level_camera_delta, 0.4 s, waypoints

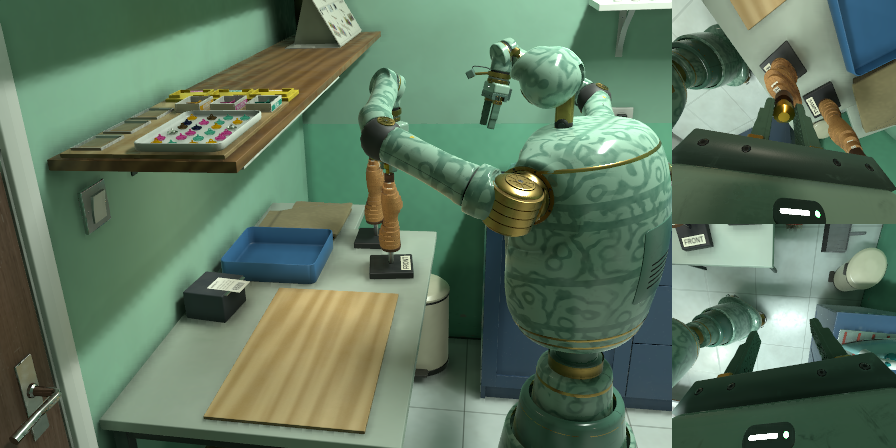R 434 521 2021, -23 97 -10, -8 9 99, 70. L 110 539 1698, 0 100 0, -57 0 82, 27. Base. Camera 843, -2 38 93, 100 5 0

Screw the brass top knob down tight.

R500500500 L501500500499611500492 B500500500
